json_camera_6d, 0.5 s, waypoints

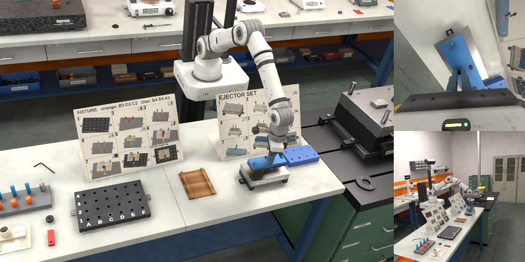R 302 120 1532, -7 77 63, 4 -63 78, 8. Base. Camera 1150, 8 -77 -63
{"arm": {"position": [0.302, 0.120, 1.532], "rotation": [-0.996, -0.083, -0.016, 0.040, -0.629, 0.776], "gripper": 0.008}, "base": [0.000, 0.000, 0.000]}

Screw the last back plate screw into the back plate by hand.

{"arm": {"position": [0.301, 0.119, 1.531], "rotation": [-0.996, -0.084, -0.027, 0.032, -0.627, 0.778], "gripper": 0.023}, "base": [0.000, 0.000, 0.001]}
